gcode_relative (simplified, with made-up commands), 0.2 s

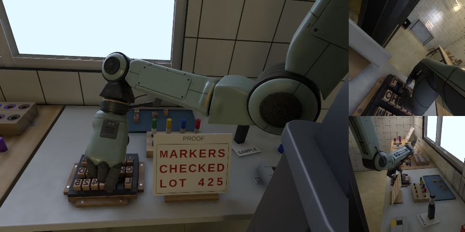R 77 396 53, -2 17 -99, -97 -25 -2, 7, tips 23 38 129, 24 73 131, 8 54 76, -13 51 68. Base. Camera -239 199 470, 83 14 -54, 22 -97 8

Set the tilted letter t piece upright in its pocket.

G91 G1 X-0.9 Y1.3 Z-0.7 A-9.8 B-3.1 C0.7 S0.0
